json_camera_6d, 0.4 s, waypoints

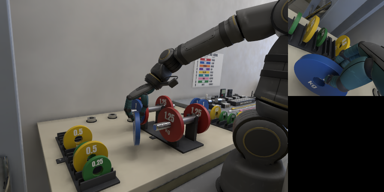R -25 70 552, -5 98 18, -99 -2 -15, 9, tips 13 29 104, 20 50 105, 6 50 105. Base. Camera 301, 4 -98 -18
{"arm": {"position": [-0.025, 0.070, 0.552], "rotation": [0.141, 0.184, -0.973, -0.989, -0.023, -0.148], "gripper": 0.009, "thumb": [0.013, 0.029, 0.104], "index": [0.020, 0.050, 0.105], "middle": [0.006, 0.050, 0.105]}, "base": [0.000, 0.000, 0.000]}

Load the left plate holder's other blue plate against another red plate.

{"arm": {"position": [0.013, 0.070, 0.551], "rotation": [0.516, 0.173, -0.839, -0.856, 0.058, -0.514], "gripper": 0.000, "thumb": [0.016, 0.053, 0.093], "index": [0.018, 0.039, 0.100], "middle": [0.005, 0.038, 0.099]}, "base": [0.000, 0.000, 0.000]}
